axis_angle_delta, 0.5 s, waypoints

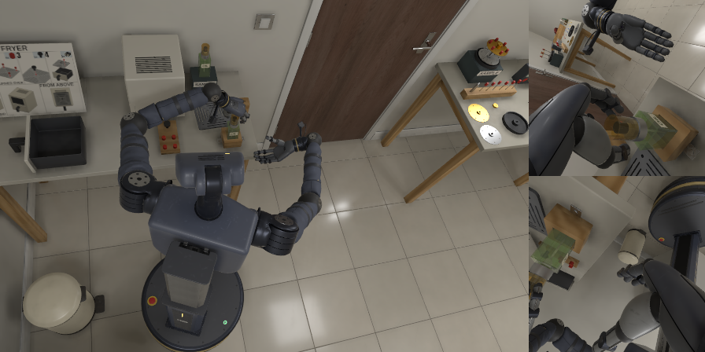R 540 -100 991, -35 90 28, -20 22 -95, 96, tips 15 -12 123, 21 106 124, 4 106 125, -13 107 122, -28 104 102. L 615 48 1020, 27 4 -96, -18 98 -1, 45, tips 10 -17 124, 25 -77 125, 7 -76 125, -10 -42 60, -22 -40 54. Base. Camera -372 -77 2351, 49 -4 -87, 24 -95 18

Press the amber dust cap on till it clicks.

right position: 0.0 0.0 0.0; thumb: 0.0 0.0 0.0; index: 0.0 0.0 0.0; ring: 0.0 0.0 0.0
left position: 0.0 0.0 1.5; gripper: 4.2; thumb: 0.4 -0.1 0.1; index: -0.1 0.2 0.0; middle: 0.0 0.1 0.0; ring: 0.0 0.0 0.5; little: 0.0 0.0 0.3
base: 0.0 0.0 0.0
